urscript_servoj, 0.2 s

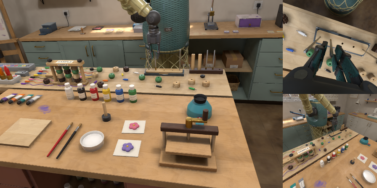R joints 142 28 36 129 -62 -49 78, 550 -110 974, 0 0 -100, 16 99 0, 24. Torso joints 611. Base. Camera 1854 -112 1467, -86 -7 -51, -4 100 -7
servoj([2.4743, 0.4830, 0.6308, 2.2599, -1.0789, -0.8487, 1.3611])
rq_move(200)
set_torso([0.611])
set_base([0.000, 0.000, 0.0000])

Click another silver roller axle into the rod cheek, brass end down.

servoj([2.5110, 0.5048, 0.6566, 2.2520, -1.0299, -0.8988, 1.3289])
set_base([0.000, 0.000, -0.0003])
